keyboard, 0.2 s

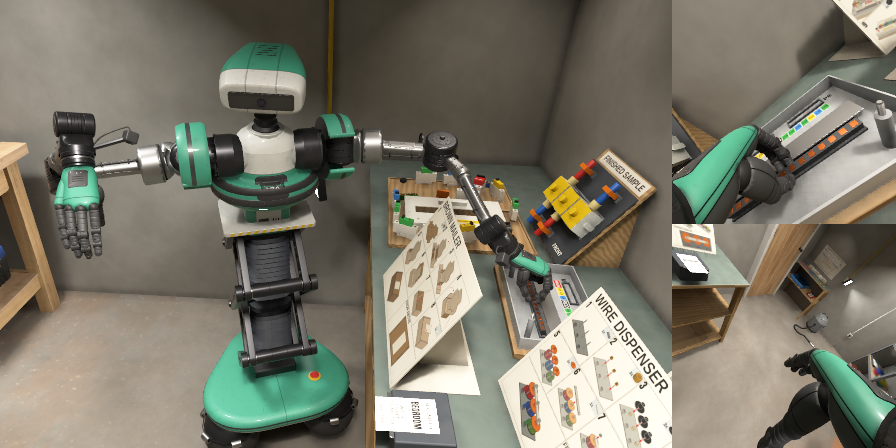R -462 517 848, 0 100 0, 29 0 -96, 96, tips 15 -12 123, 21 106 124, 4 106 125, -13 107 122, -28 104 102. L 533 780 1022, 17 98 -6, -97 18 19, 7, tips 15 -35 124, 23 -57 125, 5 -56 124, -10 -43 56, -22 -42 51. Base. Camera 826, 1 49 87, 100 -3 0

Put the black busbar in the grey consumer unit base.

L> f1 x7
